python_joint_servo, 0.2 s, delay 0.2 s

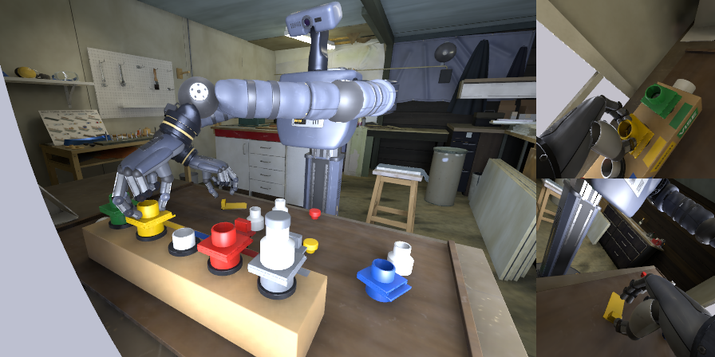R joints 67 47 -79 91 127 -80 -89, 430 -141 58, -14 21 -97, -54 80 25, 35, tips 15 22 124, 23 72 126, 7 72 126, -10 40 66, -22 39 59. L joints 87 -3 -85 41 67 -57 29, 731 -57 138, 2 -1 -100, -94 33 -2, 27, tips 15 -26 124, 24 -68 125, 6 -67 125, -10 -43 56, -22 -42 51. Torso joints 663. Base. Camera 972 344 321, -82 -49 -29, -51 86 0
right.servo_j([1.174, 0.820, -1.379, 1.580, 2.213, -1.391, -1.553])
right.gripper.move(0.035)
right.move_thumb(0.015, 0.022, 0.124)
right.move_index(0.023, 0.072, 0.126)
right.move_middle(0.007, 0.072, 0.126)
right.move_ring(-0.010, 0.040, 0.066)
right.move_little(-0.022, 0.039, 0.059)
left.servo_j([1.514, -0.046, -1.485, 0.709, 1.167, -0.988, 0.501])
left.gripper.move(0.027)
left.move_thumb(0.015, -0.026, 0.124)
left.move_index(0.024, -0.068, 0.125)
left.move_middle(0.006, -0.067, 0.125)
left.move_ring(-0.010, -0.043, 0.056)
left.move_little(-0.022, -0.042, 0.051)
torso.move(0.663)
base.move(0.000, 0.000, 0.000)

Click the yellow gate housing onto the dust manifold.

right.servo_j([1.176, 0.821, -1.377, 1.583, 2.215, -1.392, -1.550])
right.gripper.move(0.036)
right.move_thumb(0.015, 0.021, 0.124)
left.servo_j([1.520, -0.036, -1.480, 0.737, 1.154, -1.004, 0.519])
left.gripper.move(0.012)
left.move_thumb(0.020, -0.058, 0.112)
left.move_index(0.022, -0.050, 0.119)
left.move_middle(0.005, -0.051, 0.118)
left.move_ring(-0.011, -0.044, 0.055)
left.move_little(-0.021, -0.041, 0.052)
base.move(0.000, 0.000, -0.001)
